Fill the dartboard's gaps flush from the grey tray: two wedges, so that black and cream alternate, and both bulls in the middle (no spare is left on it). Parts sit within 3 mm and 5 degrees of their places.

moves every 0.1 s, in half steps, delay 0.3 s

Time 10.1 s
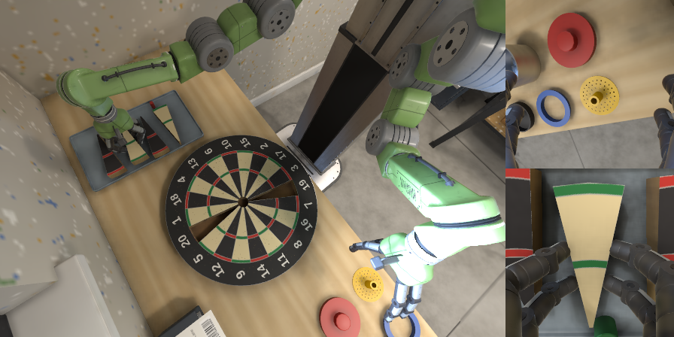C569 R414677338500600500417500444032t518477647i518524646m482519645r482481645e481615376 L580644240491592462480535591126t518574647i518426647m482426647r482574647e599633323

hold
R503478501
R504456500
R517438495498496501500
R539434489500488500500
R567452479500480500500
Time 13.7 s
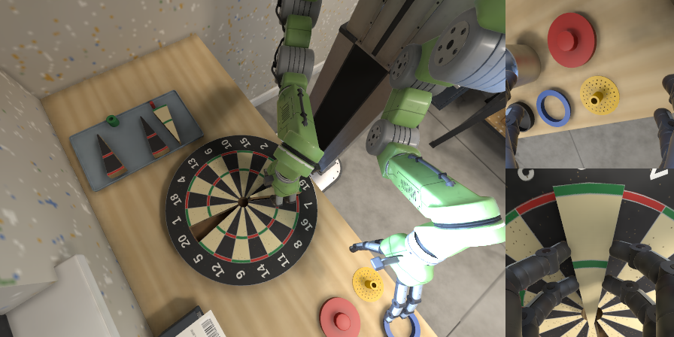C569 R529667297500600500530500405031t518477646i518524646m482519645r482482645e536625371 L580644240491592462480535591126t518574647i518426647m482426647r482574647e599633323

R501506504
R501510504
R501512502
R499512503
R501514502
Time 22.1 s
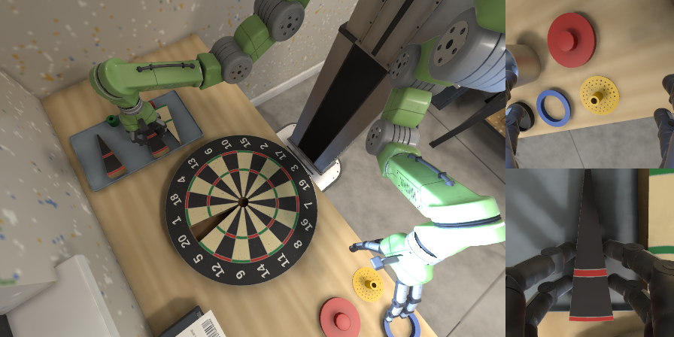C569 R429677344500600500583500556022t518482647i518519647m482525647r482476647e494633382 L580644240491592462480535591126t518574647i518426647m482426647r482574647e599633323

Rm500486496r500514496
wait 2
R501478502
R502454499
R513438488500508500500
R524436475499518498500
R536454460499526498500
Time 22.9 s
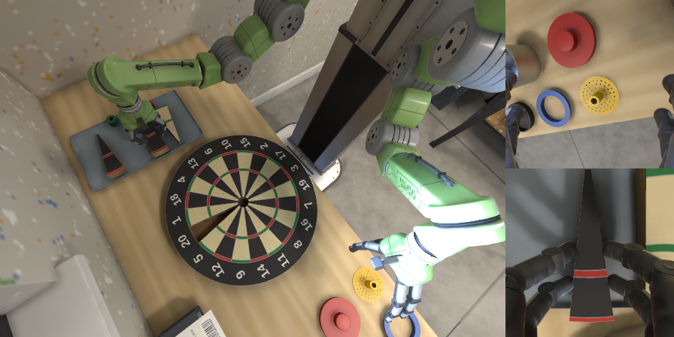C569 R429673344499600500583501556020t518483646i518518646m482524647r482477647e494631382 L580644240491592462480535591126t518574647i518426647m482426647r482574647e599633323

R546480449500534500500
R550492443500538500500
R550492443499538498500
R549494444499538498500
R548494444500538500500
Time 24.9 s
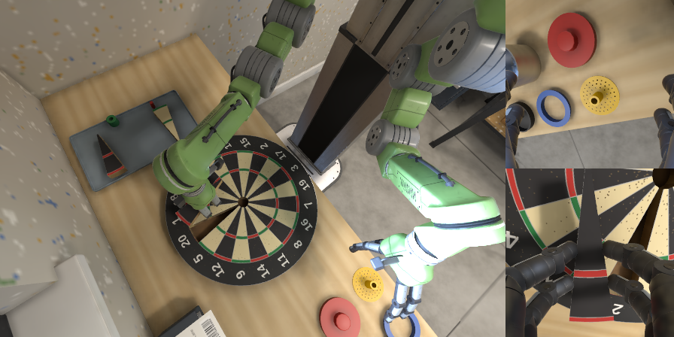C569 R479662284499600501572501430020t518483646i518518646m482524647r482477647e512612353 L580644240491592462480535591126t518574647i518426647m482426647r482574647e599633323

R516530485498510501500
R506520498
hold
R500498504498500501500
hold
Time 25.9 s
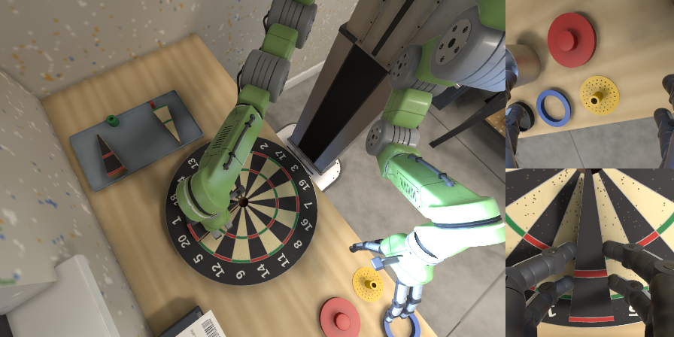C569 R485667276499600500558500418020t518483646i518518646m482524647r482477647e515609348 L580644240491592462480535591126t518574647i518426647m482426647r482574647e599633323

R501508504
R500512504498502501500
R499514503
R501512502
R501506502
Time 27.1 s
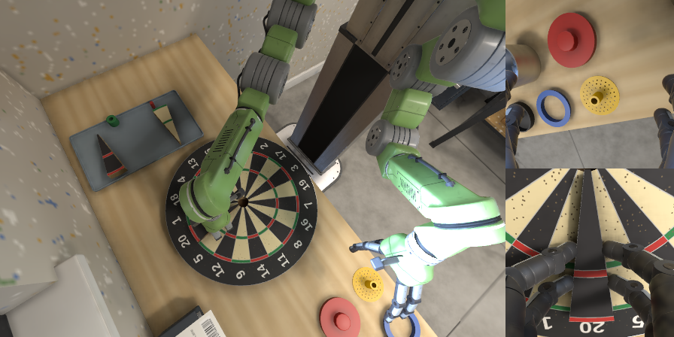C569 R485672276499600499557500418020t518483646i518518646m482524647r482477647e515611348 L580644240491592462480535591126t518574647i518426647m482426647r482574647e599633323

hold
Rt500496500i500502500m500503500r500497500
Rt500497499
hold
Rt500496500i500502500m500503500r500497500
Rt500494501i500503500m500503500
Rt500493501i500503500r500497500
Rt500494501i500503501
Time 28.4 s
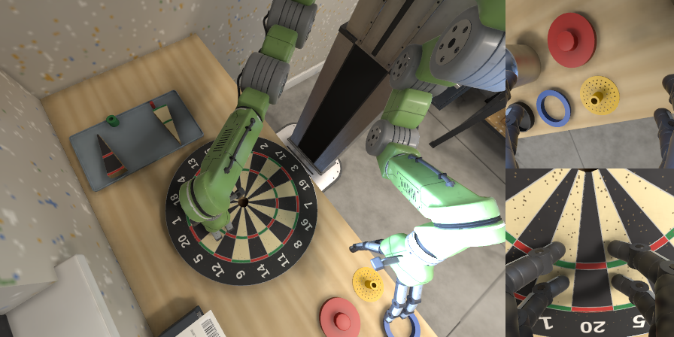C569 R485672276499600499557500418041t518469647i518525647m482529647r482471647e515611349 L580644240491592462480535591126t518574647i518426647m482426647r482574647e599633323

R500494504t500503500i500502500
R500478504t500503500i500497500m500496499r500503499
R493460509t500506499i500491498m500491498r500509498
R471456531496500506500t500501500i500500499m500500499r500500499
R448462553491500510500t500501500i500503500m500503500r500497500
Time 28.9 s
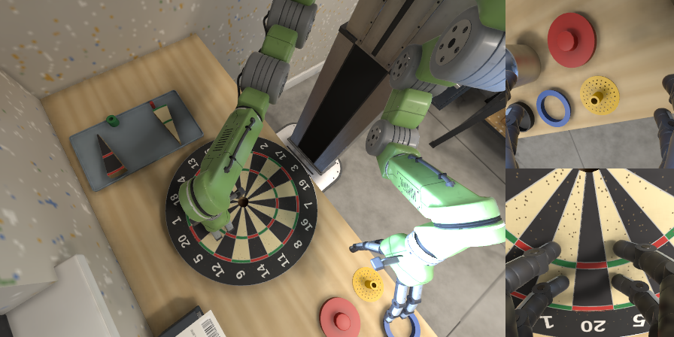C569 R485670276499600499557500418045t518468647i518528647m482529647r482472647e515611349 L580644240491592462480535591126t518574647i518426647m482426647r482574647e599633323

R433472568487502512500i500505501m500505501r500495501
R424478574486504514500
R422484574487502516500
R424484574487502516500
R424486574488504513500
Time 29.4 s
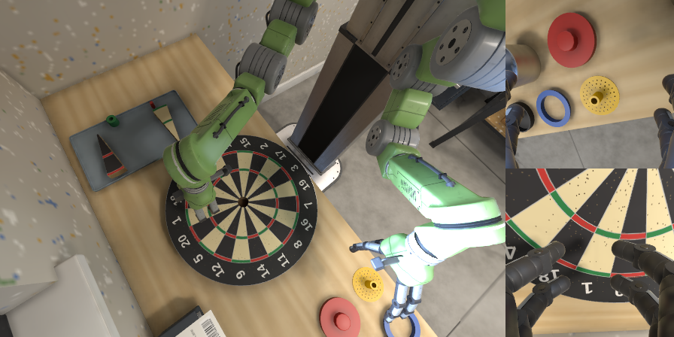C569 R471661290490599490556497417042t518471646i518528646m482528646r482472647e514616362 L580644240491592463480535591126t518574647i518426647m482426647r482574647e599633323

R424490574490504513500
R422492574492502512500e487528542
R422496574494502511500
R422500574496504510500
R422498574495504509500
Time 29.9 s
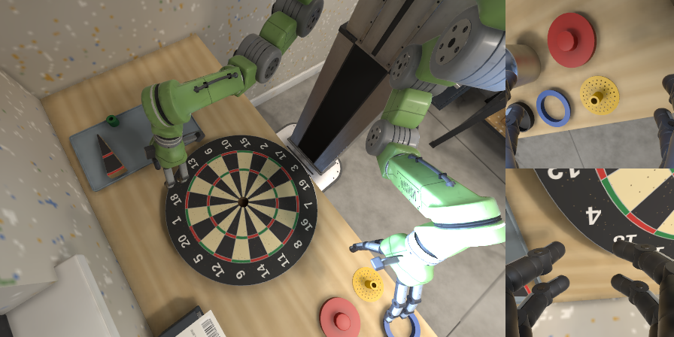C569 R449657310477595479555495417042t518471646i518528646m482529647r482471647e511625377 L580644240491592462480535591126t518574647i518426647m482426647r482574647e599633323

R424502574497504508500
R424504574499504507500
R424506574499504507500
R423506572499502507500
R423508572501502508500
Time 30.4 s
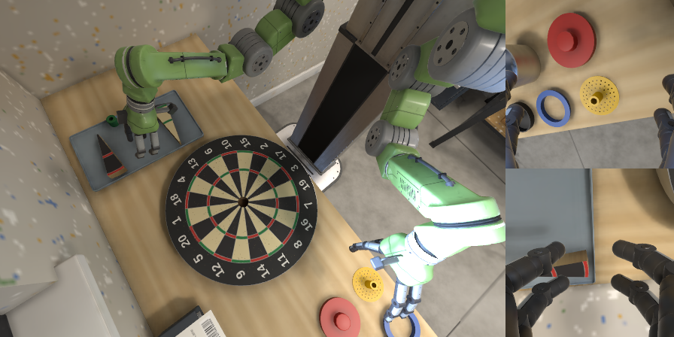C569 R427658330470592476553495415042t518471646i518528646m482529647r482471647e506627385 L580644240491592462480535591126t518574647i518426647m482426647r482574647e599634322

R423510572500504506500
R425510571500504506500
R428510568502504506500
R444508553
R463504536501502504500
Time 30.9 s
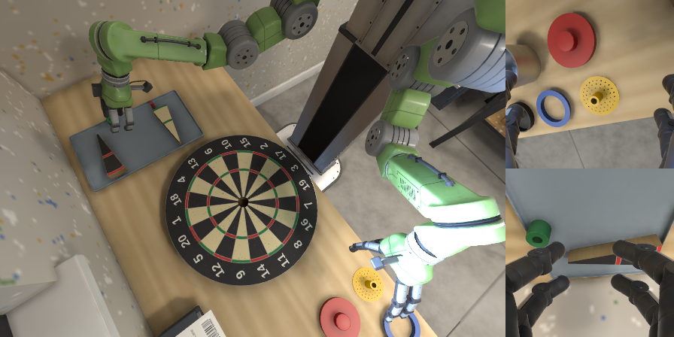C569 R406661350464590477551498414042t518471646i518528646m482529647r482471647e496627391 L580644240491592462480535591126t518574647i518426647m482426647r482574647e599634322

R481502518
R496500506501502502500
hold
hold
hold
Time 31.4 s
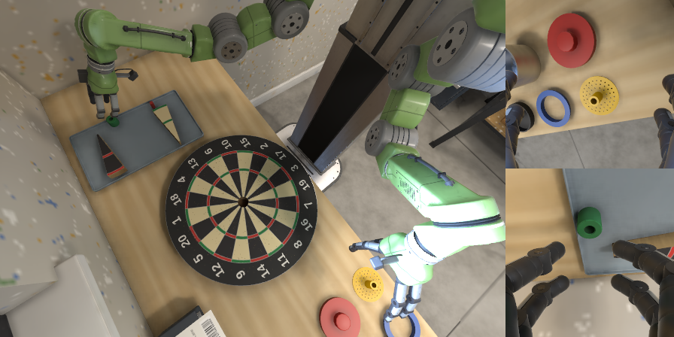C569 R396663359462590478549500413042t518471646i518528646m482529647r482471647e491625394 L580643240491592462480535591126t518574647i518426647m482426647r482574647e599634323

R502498499
R503498497
R503498497
hold
hold
R495512498
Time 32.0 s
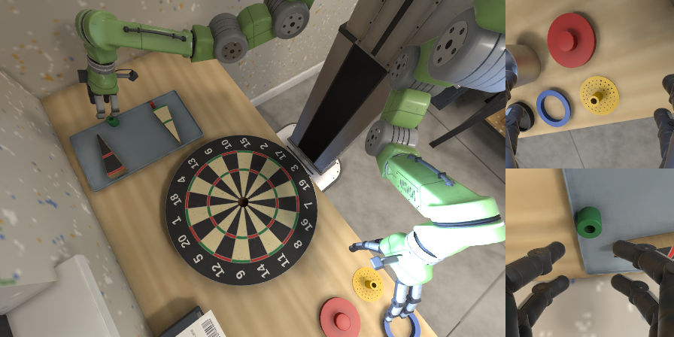C569 R396662358462590479549500413042t518471646i518528646m482529647r482471647e491625393 L580643240491592462480535591126t518574647i518426647m482426647r482574647e599634322

R487526494
R484540492
R484548493
R490542497
R498530501
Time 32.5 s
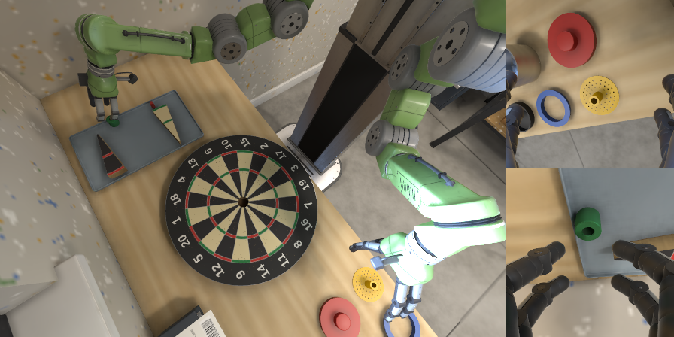C569 R394667357462590479549500413042t518471646i518528646m482529647r482471647e490626393 L580643240491592462480535591126t518574647i518426647m482426647r482574647e599634322

R503516501
hold
hold
hold
Rt500503500i500498500m500497500r500503500
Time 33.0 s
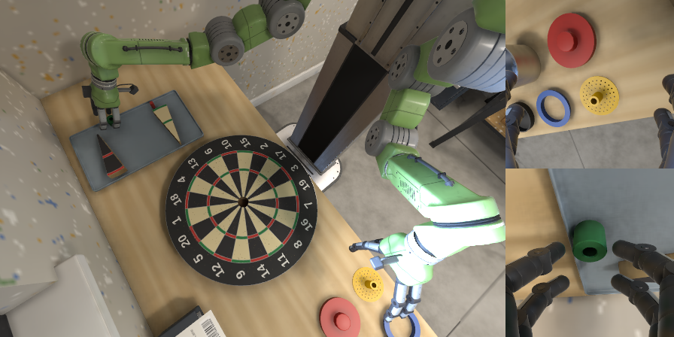C569 R392675356462590479549500413042t518471646i518528646m482529647r482471647e489627393 L580643240491592462480535591126t518574647i518426647m482426647r482574647e599634323

Rt500508500i500495500m500495500r500505500
Rt500507500m500495500r500505500
Rt500505500i500495500m500495500r500505500
Rt500504500i500496500m500495500r500505500
Ri500495500m500495500r500504500
Rt500502499i500496499m500497499r500503499
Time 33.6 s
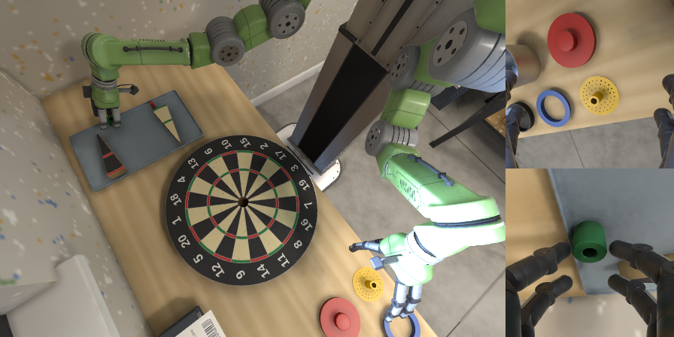C569 R392675356462590479549500413031t518478646i518524646m482524647r482476647e489627393 L580643240491592462480535591126t518574647i518426647m482426647r482574647e599634323

Rt500505498i500491497m500493497r500507497
Rt500509497i500487496m500489496r500511496
Rt500509497i500488496m500491497
Rt500511497i500487496m500493498r500507498
Rm500497499
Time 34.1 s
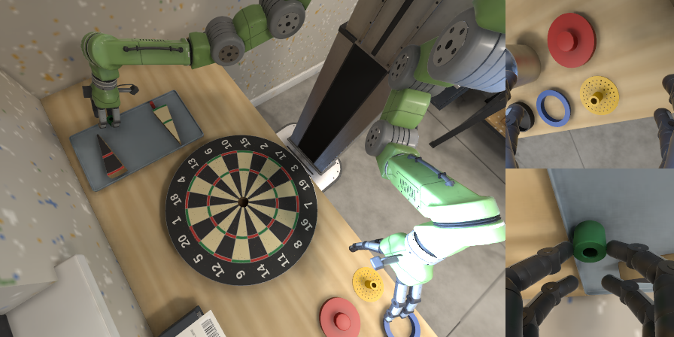C569 R392675356462590479549500413027t518479646i518522646m482516645r482484645e489627393 L580643240491592462480535591126t518574647i518426647m482426647r482574647e599634323

Rt500509497m500499500r500501500
Rt500508498i500489497m500502501r500498501
Rt500506498i500491498m500504502r500496502
Rt500505498i500493498m500505502r500495502
Rt500504499i500494499m500505502r500495502
Ri500495499m500505501r500495501
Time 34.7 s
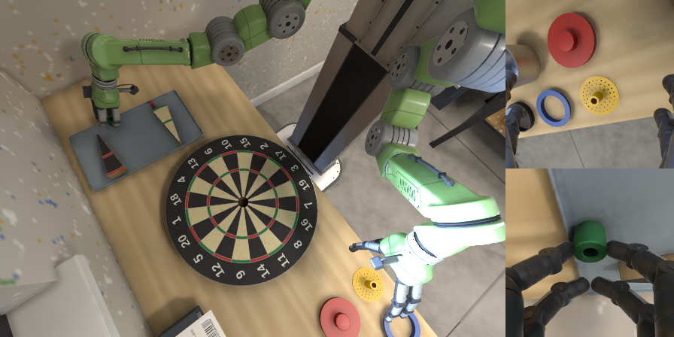C569 R392675356462590479549500413026t518480647i518522646m482509643r482491643e489627393 L580643240491592462480535591126t518574647i518426647m482426647r482574647e599634323

Ri500494499m500503501r500497501
Ri500493498m500501500r500499500
R501500502m500499500r500501500
Rt500505498
Ri500492498
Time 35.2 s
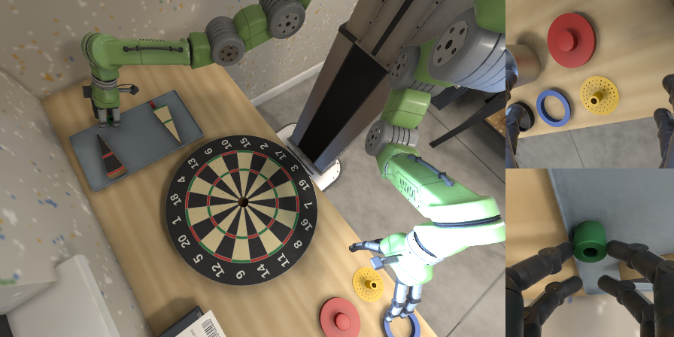C569 R392675356462590479549500413027t518480647i518522647m482515645r482485645e489627393 L580643240491592462480535591126t518574647i518426647m482426647r482574647e599634323

R503486501
R503466501
R511446496t500506498i500491497m500499499r500502499
R530436484500498500500m500498499
R555444469500494500500
R578468453500492500500t500507498i500490497r500502499
R592486444501492497500m500498499
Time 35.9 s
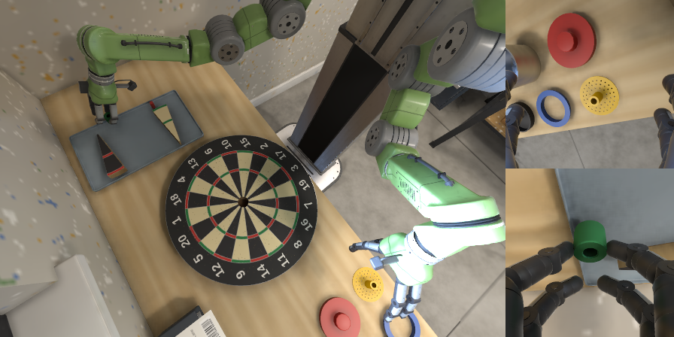C569 R394667355462590479549500413027t518480646i518522647m482514645r482486645e491625392 L580643240491592462480535591126t518574647i518426647m482426647r482574647e599634323

R595492442501492497500m500499500e553522492
R597494441499490498500e553522494
R598496443499490498500e552516496
R596494444499490498500e549512493
R597496441499492498500t500506498i500491498m500501500r500499501
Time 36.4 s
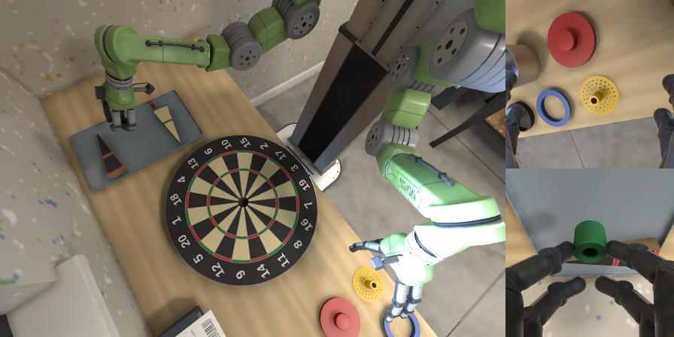C569 R416661342463590476555501416026t518480647i518522646m482512644r482488644e505630390 L580644240491592462480535591126t518574647i518426647m482426647r482574647e599634322

R597498441501492497500
R598498443501490497500
R596498444499490498500i500492497
R595498442499490498500
R598500443499490498500i500492498r500499500
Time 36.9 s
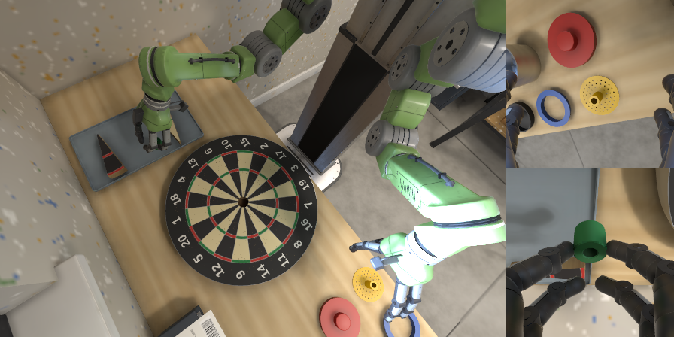C569 R442660325466590474561501421027t518480647i518522647m482513644r482487644e518633389 L580644240491592462480535591126t518574647i518426647m482426647r482574647e599634322

R596498444500492500500
R596500444499492498500i500491498r500501500
R595502442499490498500i500490497m500499500
R596502444499490498500
R594500445497492499500i500491497
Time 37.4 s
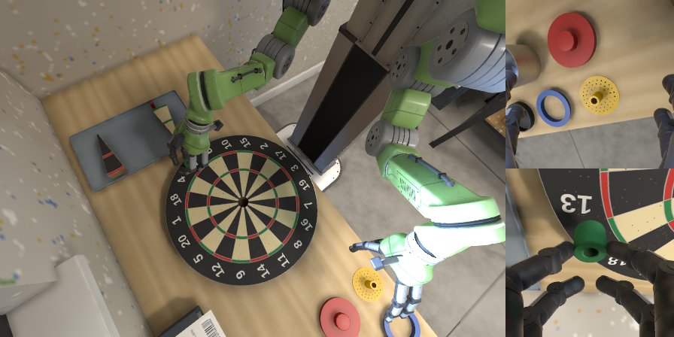C569 R468659309467590472568501426027t518480646i518522647m482513644r482487645e527633387 L580644240491592462480535591126t518574647i518426647m482426647r482574647e599634322

R594500445497492499500
R592504446500490500500i500492498m500501501r500499500
R575514457500492500500
R546526475t500505499m500502500r500498500
R520526492497498499500i500493498e504516499 Le500498500
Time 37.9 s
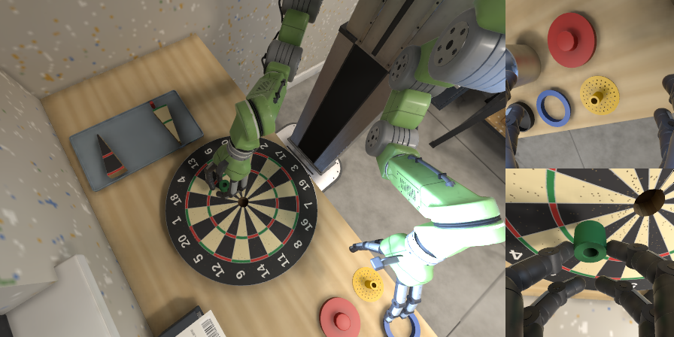C569 R494660293470590468573501432027t518480646i518522646m482512644r482488644e533632381 L580644240491592462480535591126t518574647i518426647m482426647r482574647e599634322

R506514500497498499500
R501502502
hold
hold
hold
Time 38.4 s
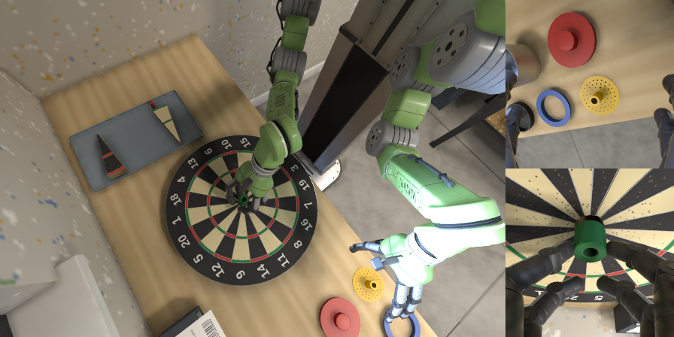C569 R503665288471590467575500434027t518480647i518522647m482514644r482486645e534634380 L580644240491592462480535591126t518574647i518426647m482426647r482574647e599633323

hold
R500500504
hold
R499498503
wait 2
R499502503
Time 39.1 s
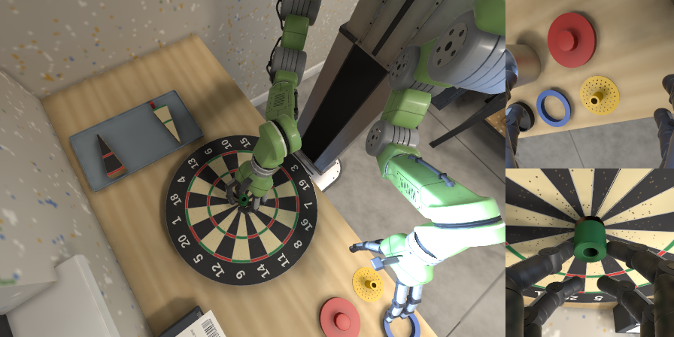C569 R503665288471590467575500434027t518480647i518522647m482514644r482486645e534634380 L580644240491592462480535591126t518574647i518426647m482426647r482574647e599633323

R499506503
R499506503
R501506502
R501510502
R501512502
R499512503
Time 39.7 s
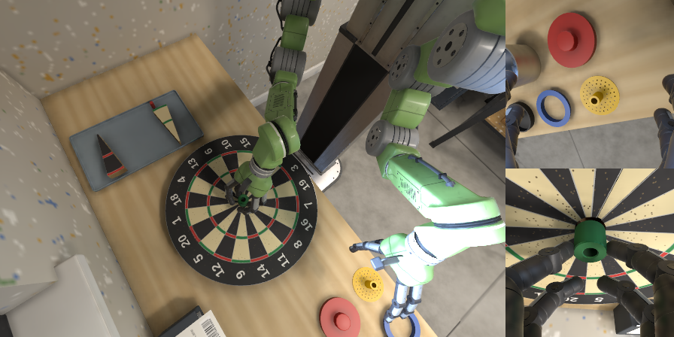C569 R503666288471590467575500434027t518480647i518522647m482514644r482486645e534634380 L580644240491592462480535591126t518574647i518426647m482426647r482574647e599633323

R501512502
hold
hold
hold
Rt500503499i500496499
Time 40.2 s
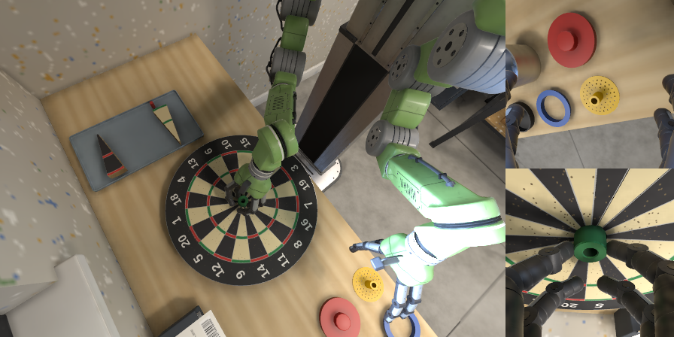C569 R503670287471590467575500434027t518480647i518522647m482514644r482486645e534635381 L580644240491592462480535591126t518574647i518426647m482426647r482574647e599633323

R499500503t500501500i500499500
Rt500499500i500501500m500501500r500499500
Rt500498500i500502500m500502500r500498500
Rt500497500i500502500m500503500r500497500
Rt500497500i500503500m500504500r500496500
Rt500495500i500504500m500508501r500492501
Ri500502500m500508502r500491502
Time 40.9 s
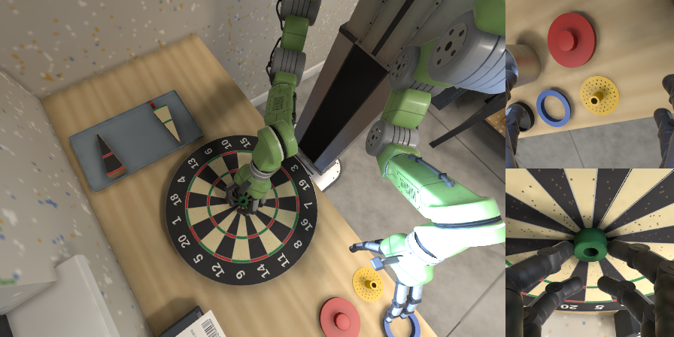C569 R503670287471590467575500434031t518478647i518524647m482516644r482485645e534635381 L580644240491592462480535591126t518574647i518426647m482426647r482574647e599633323

Rm500507502
Rr500496501
Rt500500499r500498500
hold
Rm500501500r500499500
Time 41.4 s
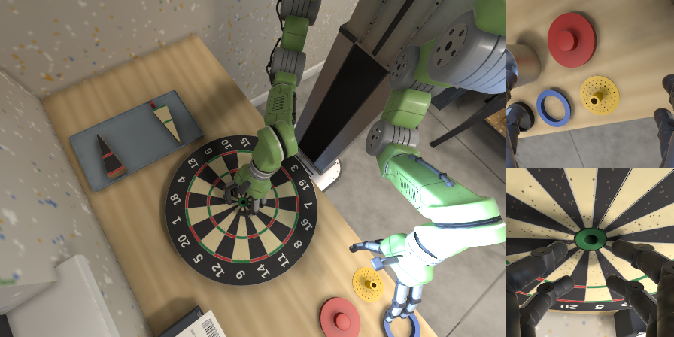C569 R503670287471590467575500434039t518472647i518527647m482525646r482475646e534635381 L580644240491592462480535591126t518574647i518426647m482426647r482574647e599633323

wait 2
R500478504t500504500i500494499m500495500r500504500
R496460510500502500500
R476458531501508497500t500504500m500495500r500504500
R453464554501512497500t500504500i500496500m500497500r500504500
R440474570501516497500t500501500i500498500m500498499r500502500
R434482576503518497500t500504499i500493498m500492498r500507498
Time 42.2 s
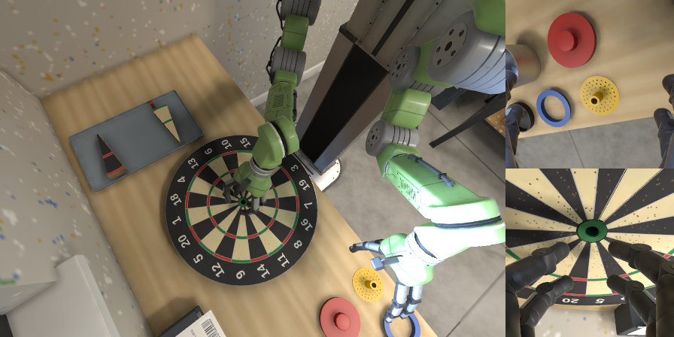C569 R502665289471590468574500433031t518476646i518523646m482523647r482477646e534634381 L580644240491592462480535591126t518574647i518426647m482426647r482574647e599633323

R433486579503520497500t500499500i500500501m500499500r500501500
R433486579502520499500t500503499i500496499m500496499r500504499
R433488579502520499500t500500501i500502501m500503501r500498501
R431490580502520499500t500501500i500497499m500499500r500502500
R431496580503520501500t500504499i500493498m500494498r500507498
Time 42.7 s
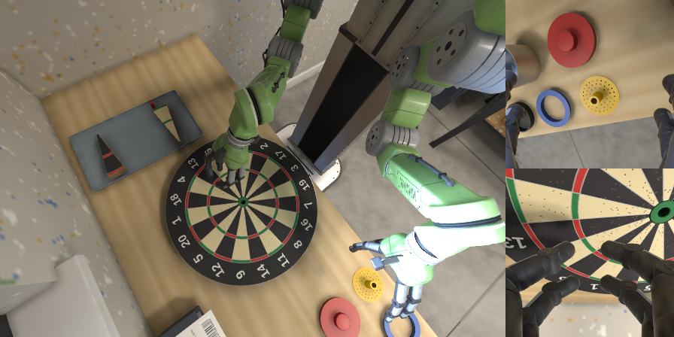C569 R485659309469591473563499422024t518479646i518519646m482517646r482482646e531633391 L580644240491592462480535591126t518574647i518426647m482426647r482574647e599633323

R433498579503520501500t500500501i500502501m500502501r500498501
R433500579502520499500t500499501
R433502579502520499500
R433504579503520501500
R432504577501520502500
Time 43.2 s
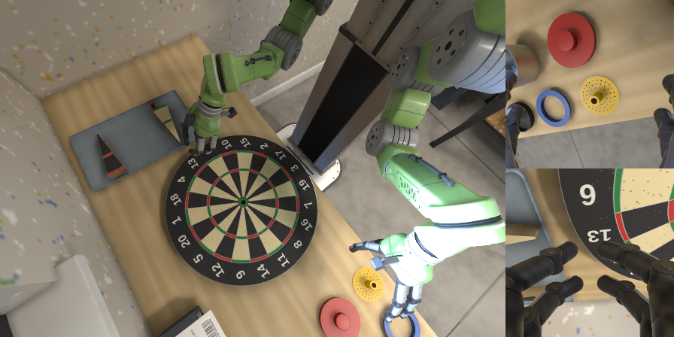C569 R466657330466592480548499412019t518481646i518516646m482516646r482484646e530633398 L580644240491592462480535591126t518574647i518426647m482426647r482574647e599633322

R432506577501520502500
R433508579501520502500
R433510579501520502500
R434510578501520504500
R436510576501520504500
